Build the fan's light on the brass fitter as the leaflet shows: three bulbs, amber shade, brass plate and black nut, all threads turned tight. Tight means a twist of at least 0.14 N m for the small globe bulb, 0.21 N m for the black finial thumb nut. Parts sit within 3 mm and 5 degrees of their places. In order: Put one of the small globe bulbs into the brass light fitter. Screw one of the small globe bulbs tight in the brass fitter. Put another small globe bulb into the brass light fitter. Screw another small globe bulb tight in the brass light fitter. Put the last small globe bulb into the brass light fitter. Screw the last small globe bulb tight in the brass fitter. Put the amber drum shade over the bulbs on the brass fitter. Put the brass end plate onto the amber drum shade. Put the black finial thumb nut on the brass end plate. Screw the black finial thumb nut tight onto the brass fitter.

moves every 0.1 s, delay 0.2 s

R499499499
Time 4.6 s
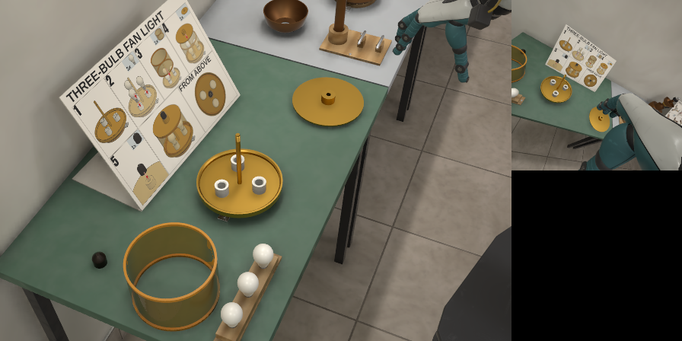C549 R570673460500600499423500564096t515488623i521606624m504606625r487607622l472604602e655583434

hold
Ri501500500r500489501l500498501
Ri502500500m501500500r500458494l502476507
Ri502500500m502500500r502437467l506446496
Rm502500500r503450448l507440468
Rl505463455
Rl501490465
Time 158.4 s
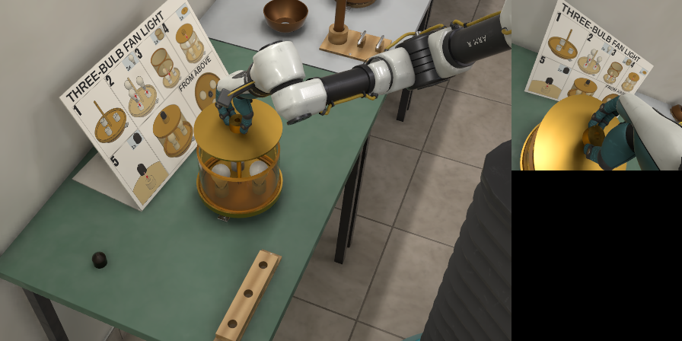C549 R489727481500600500436500577023t515524624i524561625m506563625r490542556l478542550e579698491

R500500499
R500502499499500501500
R500504499
R501505499
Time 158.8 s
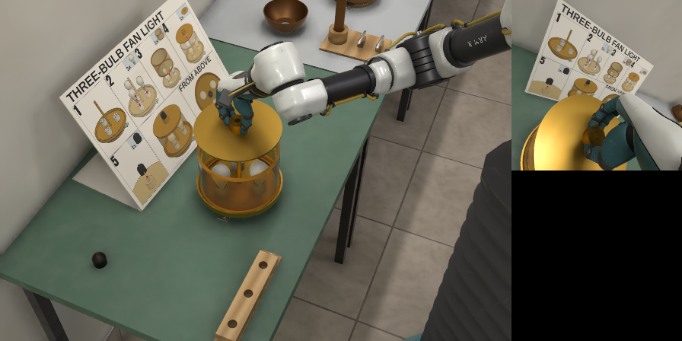C549 R489728481499600499436500577023t515524624i524561625m506563625r490542556l478542550e579698491

R501507498
R501506499
hold
hold
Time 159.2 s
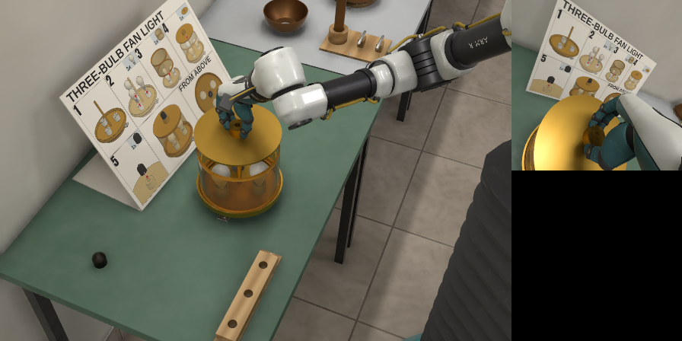C549 R489731481499600499436500577023t515524624i524561625m506563625r490542556l478542550e580699490

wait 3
R500499499
hold
hold
R500498499
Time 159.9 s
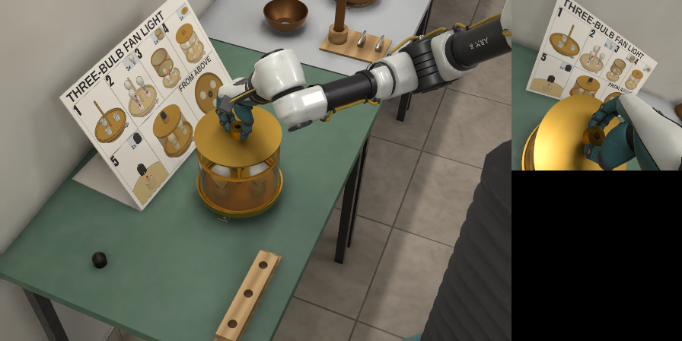C549 R489731481499600499436500577023t515524624i524561625m506563625r490542556l478542550e580700490

hold
R500499499
R501504499
R501509499
R501512500
R500513499
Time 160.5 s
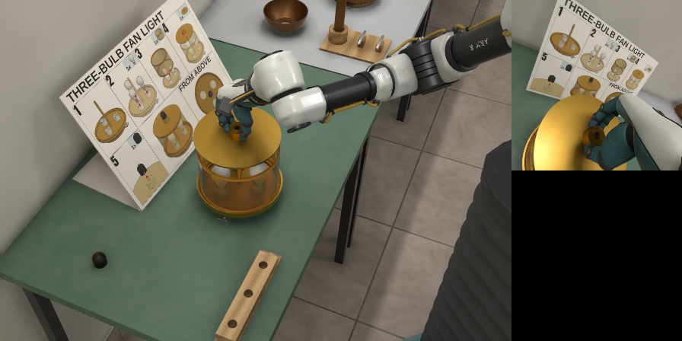C549 R488733481499600499436500577023t515524624i524561625m506563625r490542556l478542550e581701488

R501513499
R501510499
R501506499
hold
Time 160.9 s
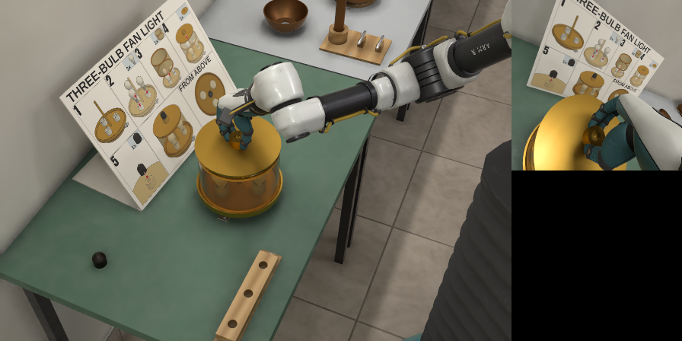C549 R488739481499600499436500577023t515524624i524561625m506563625r490542556l478542550e582703486

hold
Rt502521494i498490497m500490496r500501500
Rt501507499i499497499m500497499
Rt500499500i500501500m500501500r500499500
R500498499t500497500i500503500m500503500r500499500
R501490499t500496500i500505500m500505500
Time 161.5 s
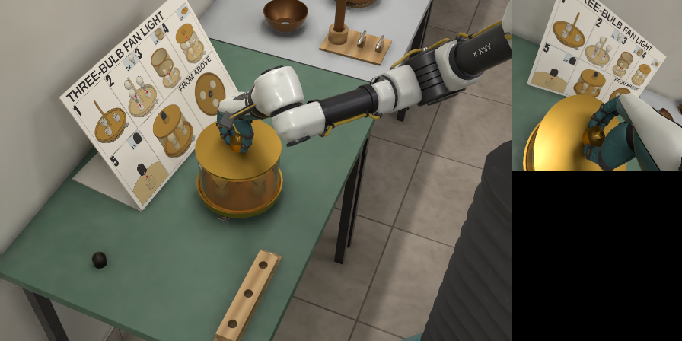C549 R488740481499600499436500577026t515522624i524562625m506564625r490542556l478542550e582703486

R501480499t500491500i500515500m500513500r500500503l501498502
R501471499t500494500i500512500m500510500r500499503l500498505
R500466499t500499500r500499507l500499504
R500470499t500503500l500499505
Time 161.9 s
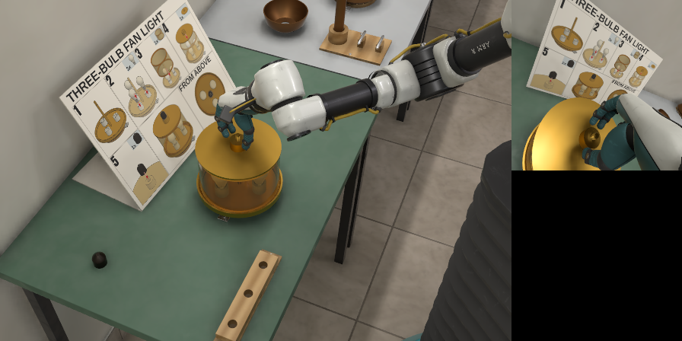C549 R488734481499600499436500577045t515514624i524574625m506575625r490541558l479540553e581700489

R500478499500500500500
R501488499r500500502l501499504
R501494498r500500502l501500502
hold
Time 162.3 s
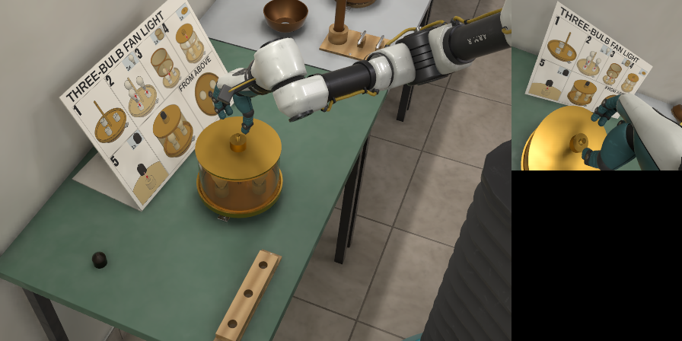C549 R488725481498600499436500577044t515517624i524576625m506576625r490540564l479539558e578696493

Rr500500501l500500501
R500499499
B506499502
B515497504
B526494507
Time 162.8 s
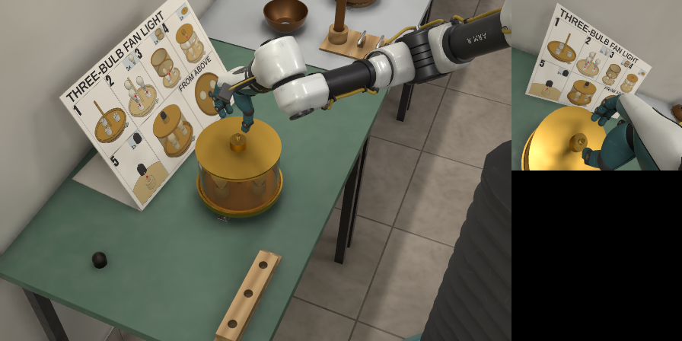C549 R488724481498600499436500577044t515517624i524576625m506576625r490540566l479539560e577696492

B535492510
B540491511
B543491512
B543491512
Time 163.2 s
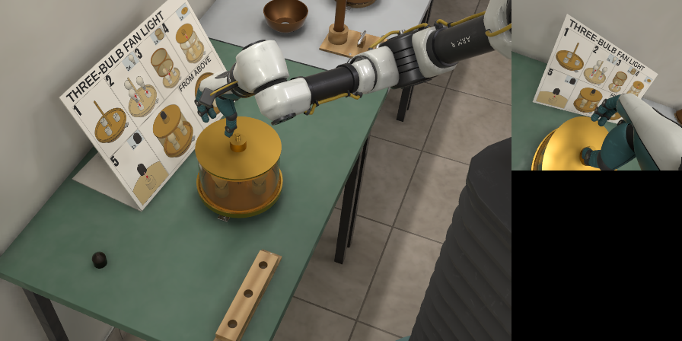C549 R475724475498600498434500575044t515517624i524576625m506576625r490540566l479539560e561697487

B539491511
B532493509
B523495507
B513497504
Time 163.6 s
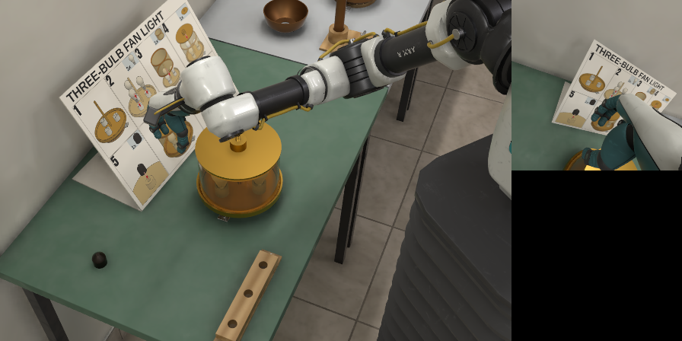C549 R454725466499600499431500573044t515517624i524576625m506576625r490540566l479539560e542696482

hold
hold
hold
hold
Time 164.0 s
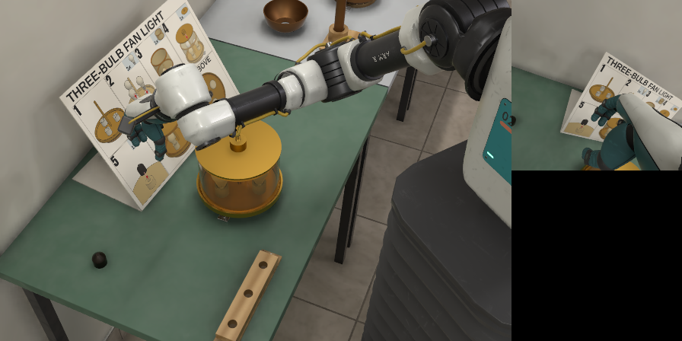C549 R449724463499600499431500572044t515517624i524576625m506576625r490540566l479539560e538696482

hold
hold
hold
hold
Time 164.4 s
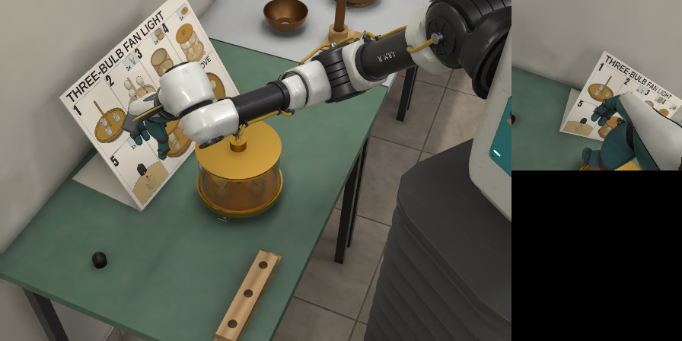C549 R449725463499600498431500572044t515517624i524576625m506576625r490540566l479539560e538696481

hold
R494505493500496500500
R486514485500491500500
R477527477500487500500
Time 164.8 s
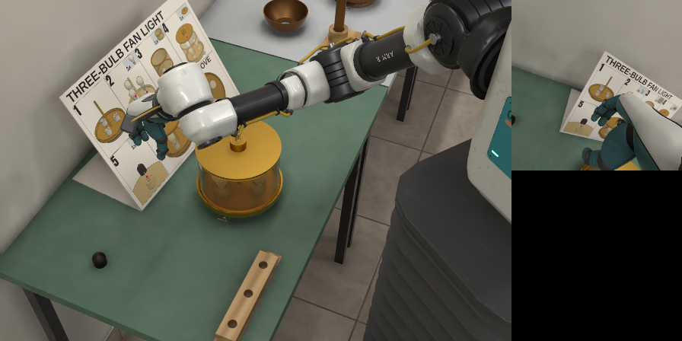C549 R449725463499600499430500572044t515517624i524576625m506576625r490540566l479539560e538697479

R472537473501484500500
R469543470501481500500
R469544469501480500500
R467544468501480501500
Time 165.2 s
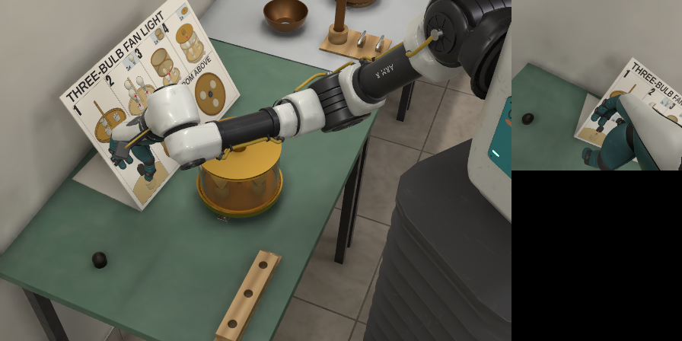C549 R439738454500600499417501556044t515517624i524576625m506576625r490540566l479539560e535706462

R467541468501481501500
R470538471500482501500
R475533475500484501500
R485527484500489502500
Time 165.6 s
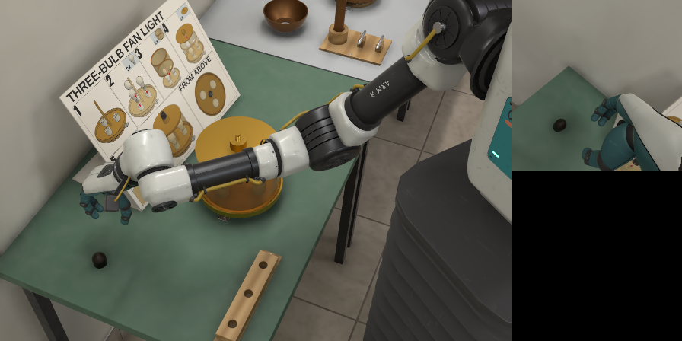C549 R425756441501600500405501531044t515517624i524576625m506576625r490540566l479539560e526705444

R494520493500495502500
R500511499500498501500
hold
hold
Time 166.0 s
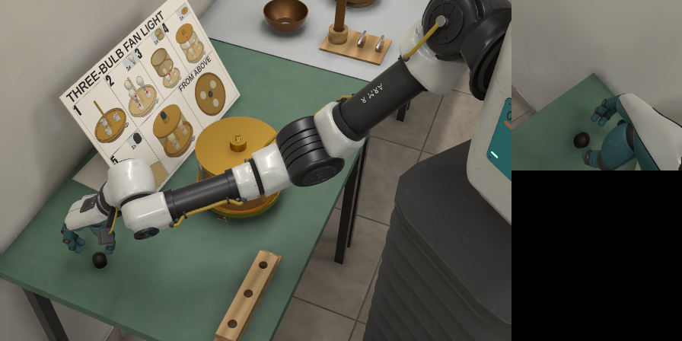C549 R419768435500600500402500517044t515517624i524576625m506576625r490540566l479539560e521702437

hold
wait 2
R501498501
hold
hold
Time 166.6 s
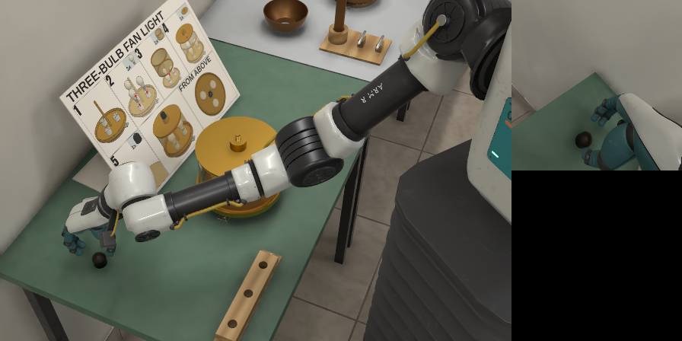C549 R419768435500600500401500517044t515517624i524576625m506576625r490540566l479539560e521702437

hold
R501502499
R502507500
R502512500
R501513500
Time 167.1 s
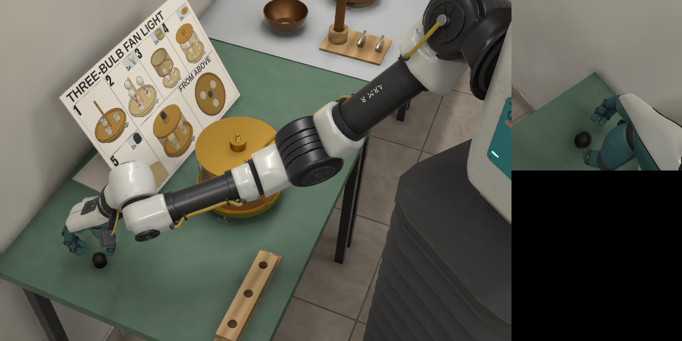C549 R419770435500600500401500517044t515517624i524576625m506576625r490540566l479539560e521702437

R501511499
R502508499
R502504500
hold
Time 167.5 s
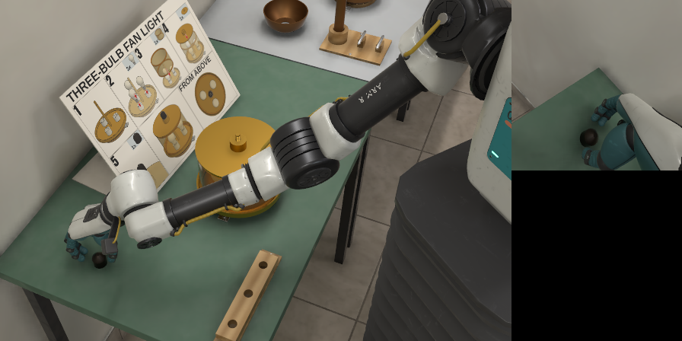C549 R419775435500600500401500517044t515517624i524576625m506576625r490540566l479539560e519700434

hold
hold
R502498500500501500500t500505500i500495500m500495500
hold
Rm500495500
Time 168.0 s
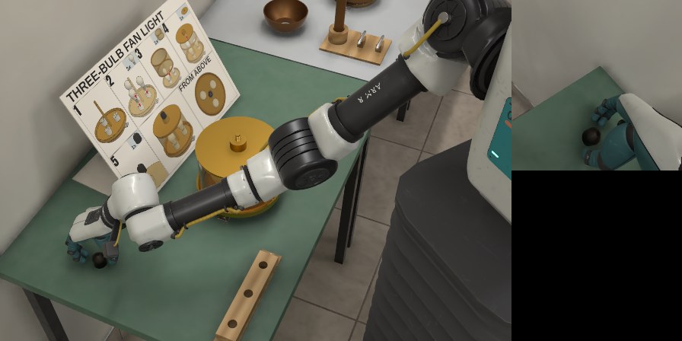C549 R419776435500600500401500517044t515517624i524576625m506576625r490540566l479539560e519700434

Rt500504500i500496500m500495500
Rt500504500i500496500m500495500
Rt500504500i500496500m500495500
Rt500504500i500496500m500495500
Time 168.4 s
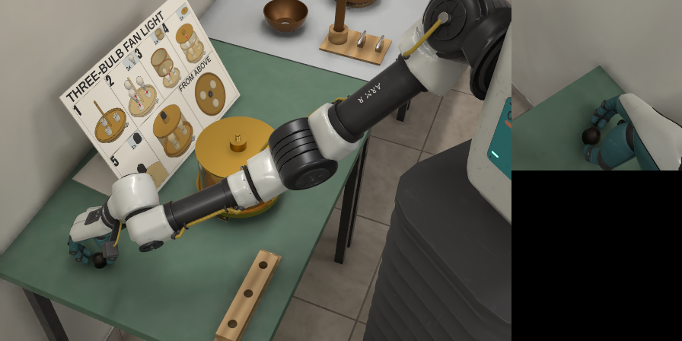C549 R419776435500600500402500518031t515523624i524570625m506569625r490540566l479539560e519700434

Rt500504500i500496500m500495500
Rt500504500i500496500m500495500
Rt499500500i499500500m500495500
Rt500504499i499499499m500499499
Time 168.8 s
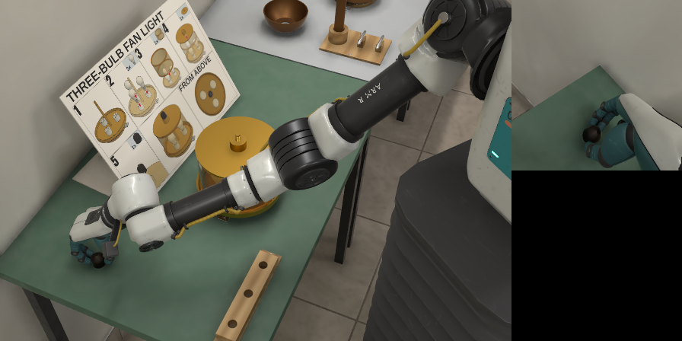C549 R419776435500600500402500518022t515527625i524565625m506563625r490540566l479539560e519700434

R501496500t501512497i499495499m500496498r500500498l500501498
R501489499500499501500t501516495i499493498m500495497r500500497l501500497
R502479497500497501500t501514496l501500497
R507469490501492500500i499492498m500493497r500500497l501501497
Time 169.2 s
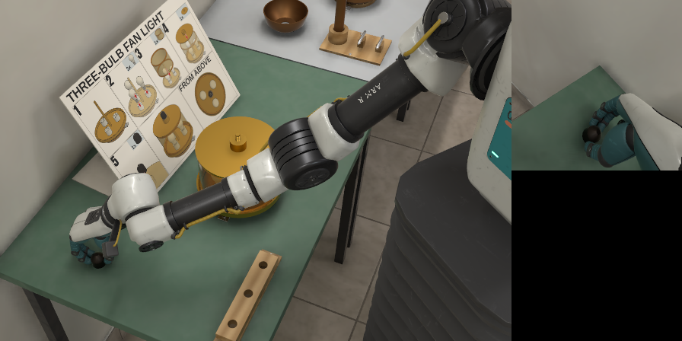C549 R419774435500600500402500517019t515529624i524565625m506562625r490540564l479539558e519701435

R511460482501488500500t501513497r500500497l501500497
R514454475500483500500t501515496i499491498l500500498
R516449471500480499500t502517495m499492497r500500497l500500498
R516446469500480499500t502519494i498490497m499491496l500500498
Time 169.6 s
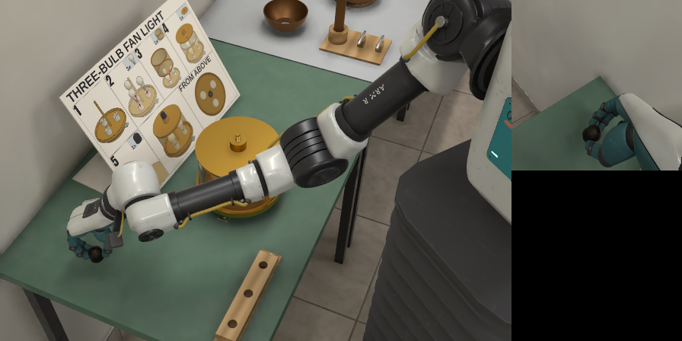C549 R421762430499600501400499505019t515529624i524564625m506562625r491540561l480539555e526706441

R515444469500480499500r499501497l500501498
R515444471499480499500m500492497
R514444472499480500500l500501499
R513450475500483500500
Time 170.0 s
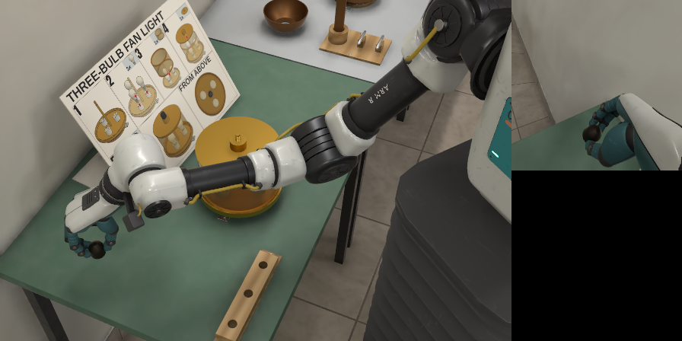C549 R428740418499600501403500476018t515529624i523564625m506561625r490541558l479540552e527706443

R512458478500485499500r500501499l500501499
R508476484500489499500
R505492490500494499500
Rt503519494r500502499
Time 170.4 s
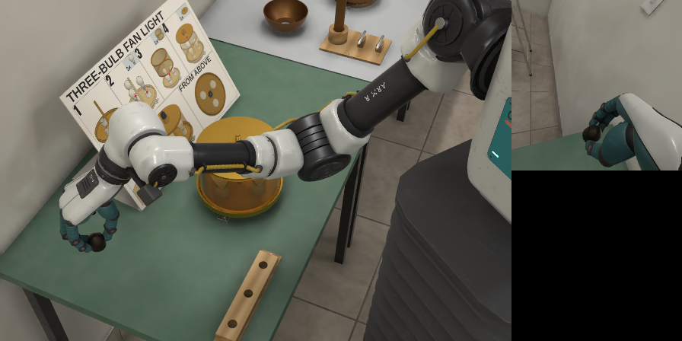C549 R433722408499600501411500454018t515530624i523564625m506561625r490541557l478541551e524704441

R501499499499499500500
hold
hold
hold
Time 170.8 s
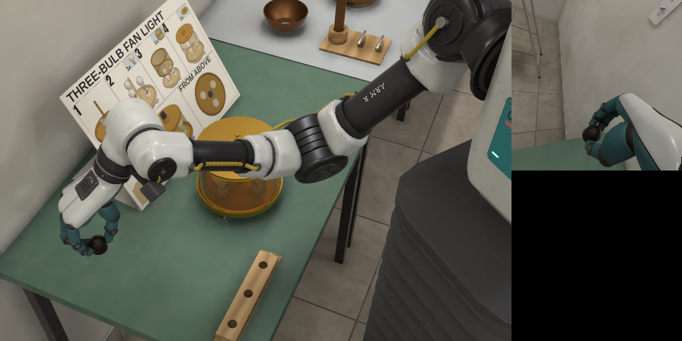C549 R433721406500600500413500450018t516529624i523564625m506561625r490543556l478541551e524704441

hold
R502499498
hold
hold
hold
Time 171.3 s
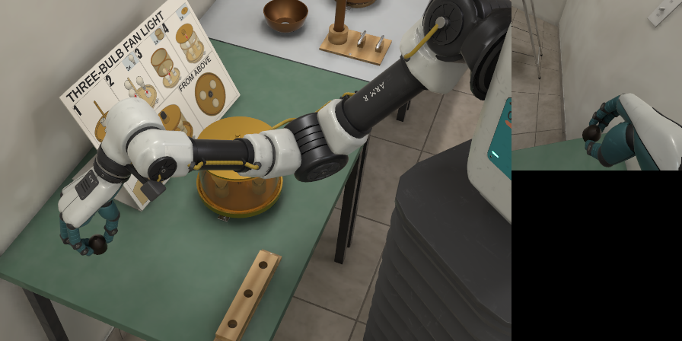C549 R433722406500600500413500450018t516529624i523564625m506561625r490543556l478541551e524704441

B499500497
B494502486
B487504471
B481505457
B477506446
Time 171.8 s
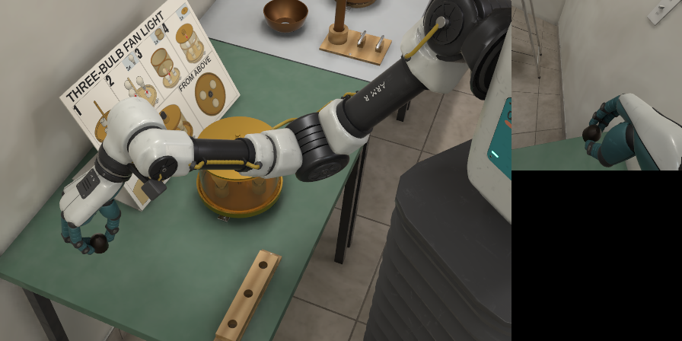C549 R435722411500600500412500453018t516529624i523564625m506561625r490543556l478541551e529704445

B472508435
B470509429
B469510427
B470510429
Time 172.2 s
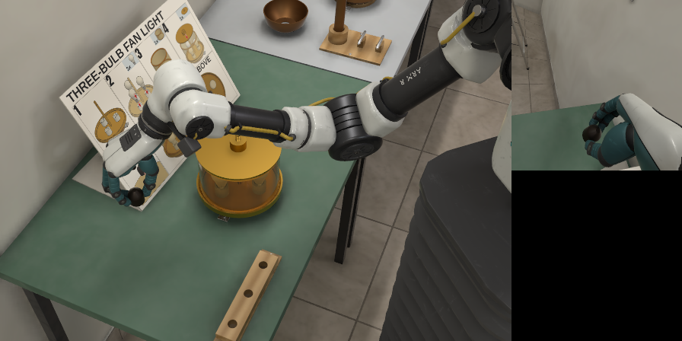C549 R452722441500600500405500469018t516529624i523564625m506561625r490543556l478541551e551704459

B471509433
B475507441
B480506453
Rt501518494i499489496 B485504465
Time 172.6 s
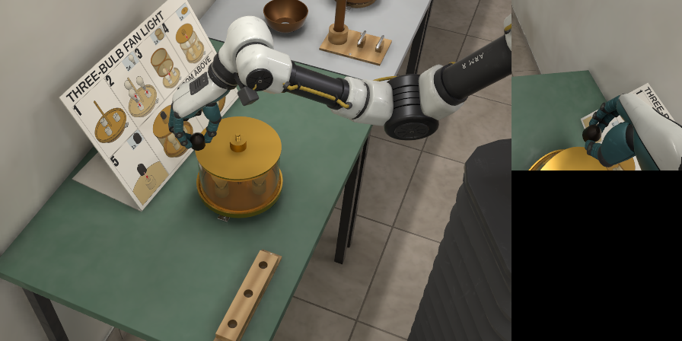C549 R477721471499600500401499489018t516529624i523564625m506561625r490543556l478541551e577704468

B491502480
hold
hold
hold
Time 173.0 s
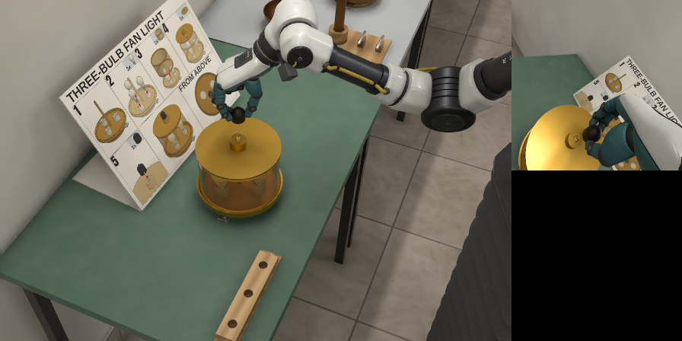C549 R491721483499600500400499498018t515529624i524564625m506561625r490543556l478541551e586704470

hold
hold
hold
R502496499500489500500
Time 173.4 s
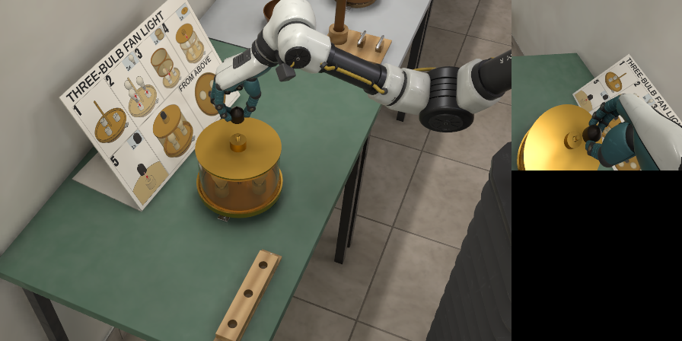C549 R489722483500600500400500497018t515529624i524564625m506561625r490543556l478541551e586704470

R500495499500477500500
R499498498499465501500t503519495
R500503497499457501500
R500506497499456501500
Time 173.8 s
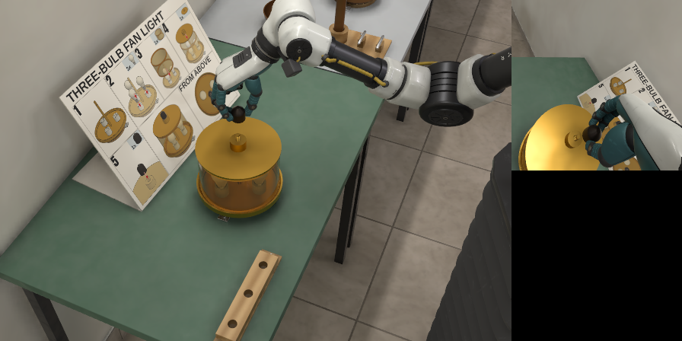C549 R490721482500600500403500476018t515529624i524564625m506561625r490543556l478541551e585700476

R500507497498461500500
R500505497498468500500
R500503497499474500500
R500504498500473500500
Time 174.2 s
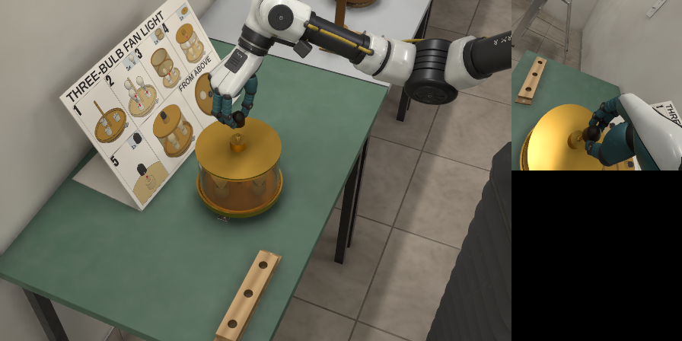C549 R489725482500600498434499425018t515529624i524564625m506561625r490543556l478541551e576692479

R501505499500471500500
R501506499499477500500
R501507498500486500500
R502504498500494500500
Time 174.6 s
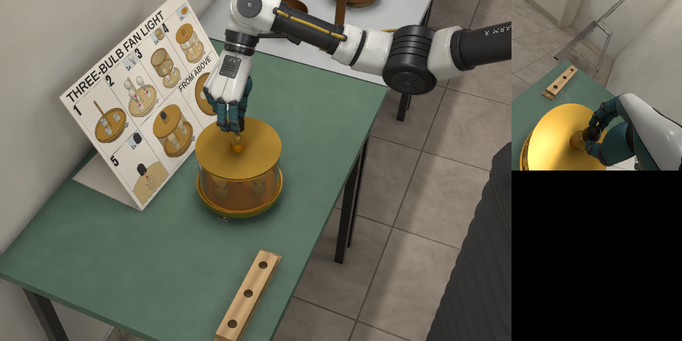C549 R489728481501600497470497405018t515529624i524564625m506561625r490543556l478541551e564682475

R502500499
hold
hold
hold
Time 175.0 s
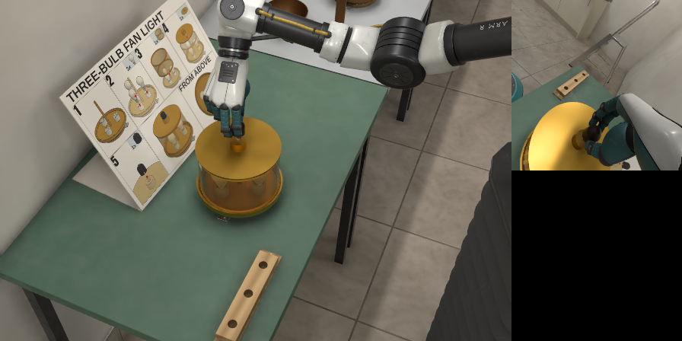C549 R489730481502600496476497403018t515529624i524564625m506561625r490543556l478541551e562680474

hold
R501498498502500501500t504525490i497486495m500490495
R501499498503500501500t504527490i497485495m500489495
R501501498t504528489i497484494m499488495
R501503499
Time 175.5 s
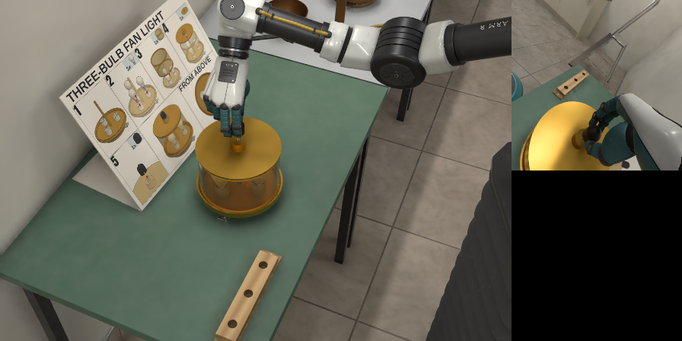C549 R489730481501600498476499403017t516530624i524564625m506561625r490543556l478541551e563681474

R501505499
R501505499
R502505499
R502504499500502501500
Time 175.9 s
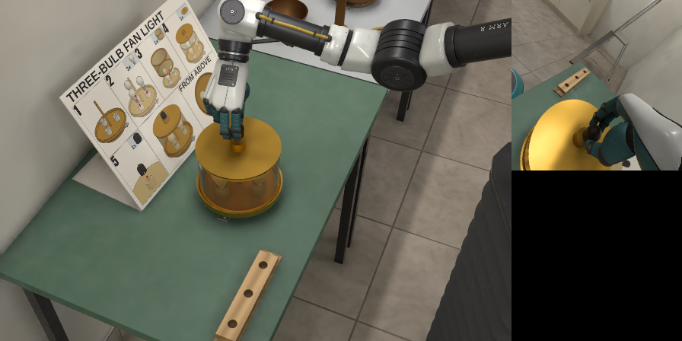C549 R489732481501600499476499403017t516530624i523564625m505560625r490543556l478541551e562681473

R501502499501512501500
R501501500501523500500
R501501500500534500500
R502501500499542500500
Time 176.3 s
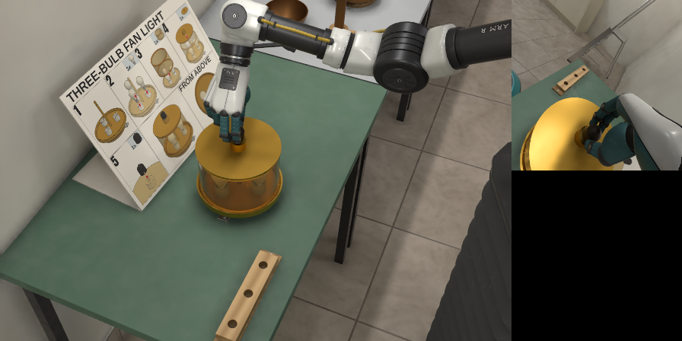C549 R489734481500600500465500406017t516530624i523564625m505560625r490543556l478541551e568687475

R502501499499547500500
R502501499500550500500
R502501498500551501500
R501500498500553501500
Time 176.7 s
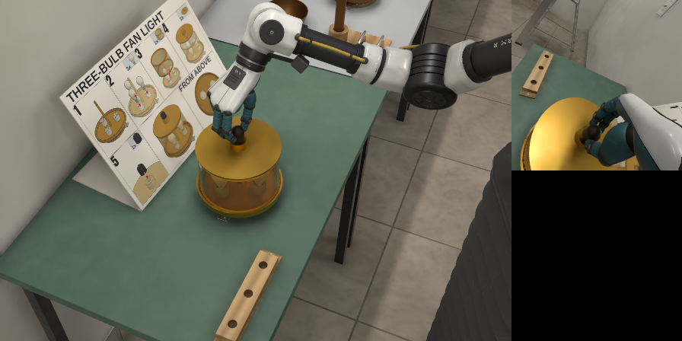C549 R489734482500600499418500443017t516530624i523564625m505560625r490543556l478541551e584700475

R501500498500555500500t502527490
R501500498500555500500
R501500498501555500500
R501500498501557500500
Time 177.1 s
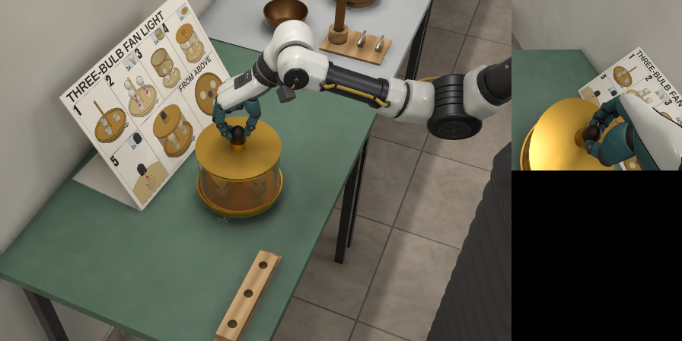C549 R489734482499600499401499516017t515530624i523564625m505560625r490543556l478541551e588709461

R500500498500557500500
R500500498500557500500
R500500498501557500500
R500500498501556500500
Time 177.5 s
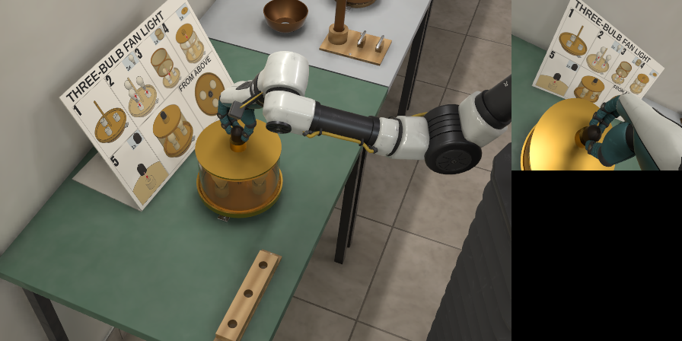C549 R490734481498600499444500583017t514530624i523564625m505560625r490543556l478541551e579706445

R500500498501552500500
R500500499501533500500
hold
R501499499500503500500
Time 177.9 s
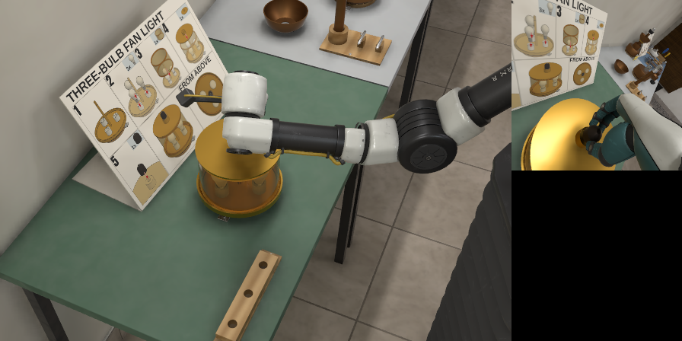C549 R490734481499600502516499599017t513530624i523563625m505560625r490543556l478541551e565694441

Rt506528489i498484495
hold
Rt505521493i499488496m500491496
R500500499t502507498i500496499m500497499
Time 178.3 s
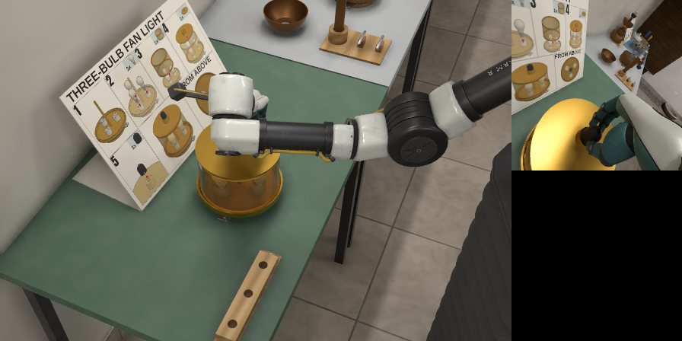C549 R490734481499600502521498598017t513529624i524563625m505560625r490543556l478541551e564693441

R500500499500499500500t500499500i500501500m500501500
Rt500497500i499503500m500503500
R500500499499497500500t500496500i499505500m500505500
R500499500497480500500t501495500i500507500m501508500r500498504l500500503
R500497501494460500500t502497500i501504500m501507500l500499503
R501497501492447498500t502499500i501500500m501504500r500498507l501498506
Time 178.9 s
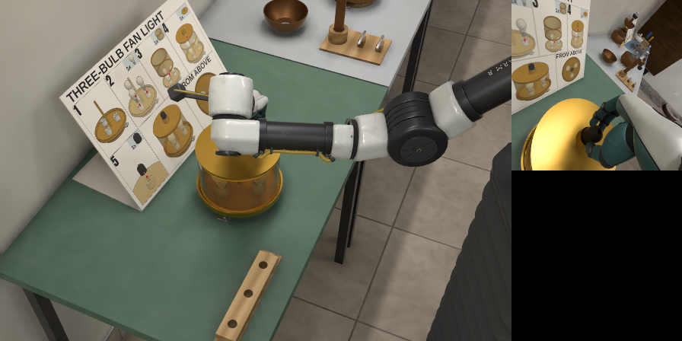C549 R489734481499600500516500599026t513525624i523568625m505565625r490543556l478541551e566695441

R499496501492443497500t501501500m501500500r500499504
R498496500493441496500r500500504l500500503
R497497499495440495500r500500502l500500502
R498498498497440496500r500500502
